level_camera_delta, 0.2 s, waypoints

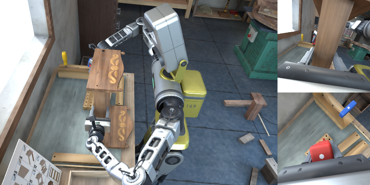R -183 960 1247, -33 93 18, 50 1 87, 42. L -90 869 824, 0 0 100, 100 0 0, 60. Base. Camera 1166, 7 67 74, 99 -11 0

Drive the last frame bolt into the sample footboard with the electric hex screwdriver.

R499501503499500499490 L500500500500501500490 B500500500
